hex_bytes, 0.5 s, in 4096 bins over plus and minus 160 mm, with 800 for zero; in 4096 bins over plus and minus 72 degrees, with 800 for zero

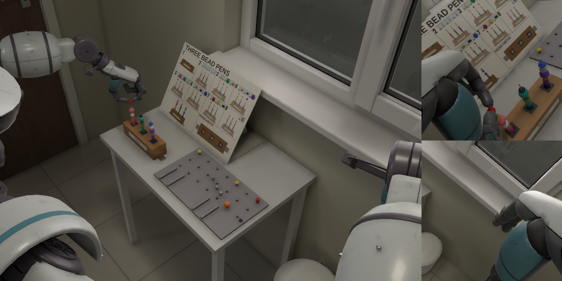R 345 648 507, -1 100 -1, 64 1 77, 119, tips 21 -14 152, 30 130 154, 6 130 155. L -293 946 1261, 4 100 -7, -96 2 -27, 0, tips 25 -42 134, 27 -72 135, 9 -54 85. Base. Camera 1823, 0 67 74, 100 0 0

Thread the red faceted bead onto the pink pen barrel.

8008008008008008000008008008008008008008008008007FB80182D800800800FFF800800800800800800800800800800800800
